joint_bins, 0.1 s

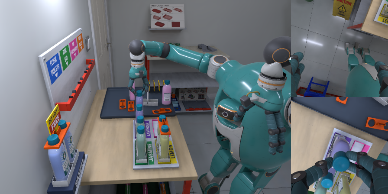R joints 92 72 -56 97 101 -106 -143, 472 -278 215, -3 -1 -100, -98 -18 3, 20, tips 0 -18 144, 12 19 146, -12 19 146. L joints 14 134 31 123 -37 88 -42, 271 255 316, 0 0 -100, 0 -100 0, 126, tips 0 75 145, 12 -74 147, -12 -74 147. Torso joints 469. Base. Camera 714 594 676, -27 -84 -47, -95 30 0

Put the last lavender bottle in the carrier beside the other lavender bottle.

128 128 128 128 128 128 128 11 128 128 128 128 128 128 128 128 128 128 128 128 128 128 128 128 255 128 128 128 128 128 128 128 128 128 128 128 128 128
